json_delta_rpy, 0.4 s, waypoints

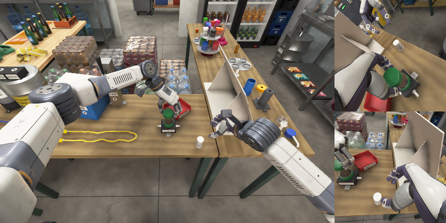R 530 -108 144, 9 49 -87, 98 -19 0, 46, tips 15 16 124, 24 77 125, 6 77 125, -10 40 66, -21 39 60. L 609 88 119, -1 1 -100, 15 99 1, 46, tips 15 -15 125, 24 -77 125, 6 -76 125, -10 -41 58, -21 -41 53. Base. Head 10 48. Camera 128 13 661, 67 11 -74, 17 -99 0

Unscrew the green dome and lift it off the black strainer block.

{"right": {"position": {"x": 0.0, "y": -0.1, "z": 0.0}, "grip": 0.47, "thumb": {"thumb_x": 0.1, "thumb_y": 0.0, "thumb_z": 0.1}, "middle": {"middle_x": 0.0, "middle_y": -0.2, "middle_z": -0.5}, "ring": {"ring_x": -0.1, "ring_y": 0.2, "ring_z": -0.1}, "little": {"little_x": 0.7, "little_y": 0.2, "little_z": 0.5}}, "left": {"position": {"x": 0.9, "y": 1.5, "z": 1.2}, "rotation": {"roll": -0.3, "pitch": -0.7, "yaw": 39.6}, "grip": 0.33, "thumb": {"thumb_x": 0.9, "thumb_y": -14.1, "thumb_z": -2.1}, "index": {"index_x": -1.2, "index_y": 7.6, "index_z": -1.1}, "middle": {"middle_x": -0.2, "middle_y": 7.5, "middle_z": -2.0}, "ring": {"ring_x": -0.9, "ring_y": -1.4, "ring_z": -1.8}, "little": {"little_x": 0.2, "little_y": -0.2, "little_z": -0.7}}, "base": {"forward": 0.0, "left": -0.1, "turn_left": 0.0}}
